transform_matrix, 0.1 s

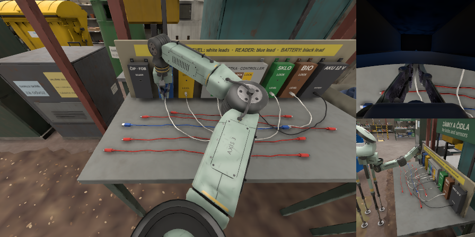R 809 71 71, 19 0 -98, 3 -100 0, 12. Base. Head 0 42. Camera 239 0 408, 74 0 -67, 0 -100 0
matrix: 0.981 0.027 0.194 0.809 0.027 -1.000 0.001 0.071 0.194 0.004 -0.981 0.071; gripper: 0.012
base: 0.000 0.000 0.000
head: 0.001 0.732

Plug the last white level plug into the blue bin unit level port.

matrix: 0.978 0.024 0.206 0.820 0.024 -1.000 0.001 0.071 0.206 0.004 -0.978 0.071; gripper: 0.000
